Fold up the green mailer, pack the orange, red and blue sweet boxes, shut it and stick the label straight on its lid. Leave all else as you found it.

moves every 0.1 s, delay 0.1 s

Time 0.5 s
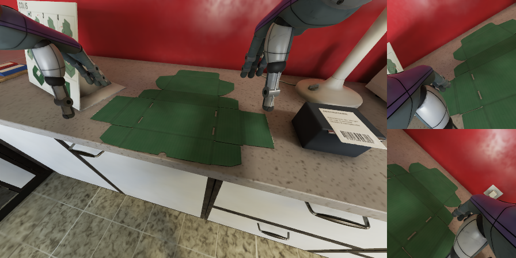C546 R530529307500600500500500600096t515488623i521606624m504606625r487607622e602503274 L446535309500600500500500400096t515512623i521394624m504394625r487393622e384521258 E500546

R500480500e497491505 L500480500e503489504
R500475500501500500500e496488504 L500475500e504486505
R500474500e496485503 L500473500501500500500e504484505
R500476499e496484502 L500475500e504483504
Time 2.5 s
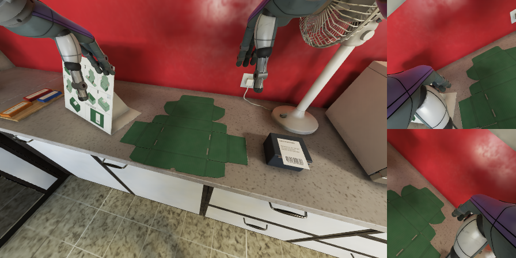C546 R530528320500600502500498600096t515488623i521606624m504606625r487607622e597515287 L446534322500600501500501400096t515512623i521394624m504394625r487393622e389530272 E500546

R500489501e498489494 L500490501e502487493
R500495502e498496496 L500495501e502492495
R500502502499500500500e498504500 L500502501499500500500e502500499
hold
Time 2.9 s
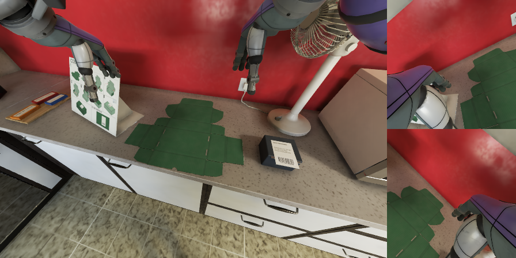C546 R530533325500600501500499600096t515488623i521606624m504606625r487607622e597519289 L446539327500600501500501400096t515512623i521394624m504394625r487393622e390533274 E500546

hold
hold
hold
hold
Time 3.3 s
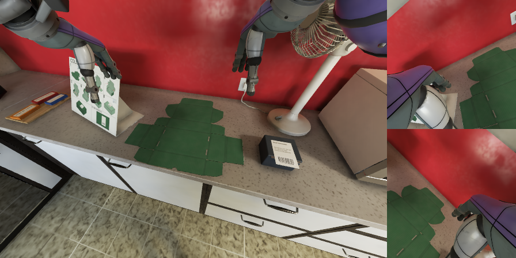C546 R530533325500600500500500600096t515488623i521606624m504606625r487607622e596520290 L446539327500600500500500400096t515512623i521394624m504394625r487393622e391534274 E500546

Ri499500500m500490500r500497501
Ri497500500m500466493r500476499
Ri495500500m501446471r501442481
Ri495500500m502453457r502442455
Rm501476463r503465451
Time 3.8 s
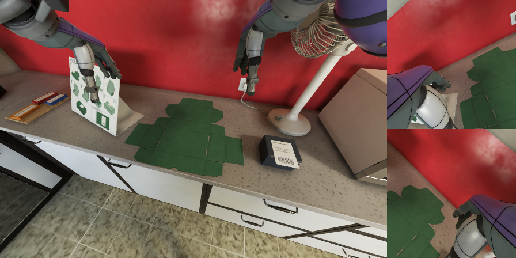C546 R530533325500600500500500600078t515488623i517605624m505557606r488559611e596520290 L446539327500600500500500400096t515512623i521394624m504394625r487393622e391533274 E500546

hold
Rm501498493
Rm501500495r500500495
Rr500501496
